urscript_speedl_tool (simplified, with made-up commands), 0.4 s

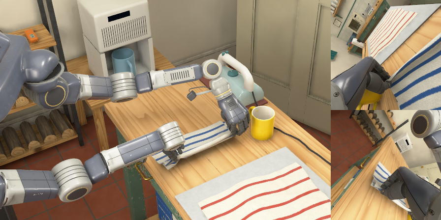R -51 1144 1203, 29 95 15, -44 0 90, 0, tips 15 37 125, 21 50 125, 4 48 126, -13 47 121, -27 49 109. L 160 1144 1302, 16 98 6, -45 2 89, 0, tips 15 -31 124, 21 -45 124, 4 -45 125, -12 -47 122, -27 -49 109. Camera 1192, -4 62 78, 100 7 0

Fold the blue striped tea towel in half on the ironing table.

right: speedl(in_tool([0.002, -0.099, 0.044, -0.01, 0.01, -0.03]), a=5)
right: rq_move(255)
right: set_thumb([0.000, 0.000, 0.000])
right: set_index([0.000, 0.000, 0.000])
right: set_middle([0.000, 0.000, 0.000])
right: set_ring([0.000, 0.000, 0.000])
right: set_little([0.000, 0.000, 0.000])
left: speedl(in_tool([-0.005, -0.106, 0.045, 0.00, 0.00, 0.00]), a=5)
left: rq_move(255)
left: set_thumb([0.000, 0.000, 0.000])
left: set_index([0.000, 0.000, 0.000])
left: set_middle([0.000, 0.000, 0.000])
left: set_ring([0.000, 0.000, 0.000])
left: set_little([0.000, 0.000, 0.000])
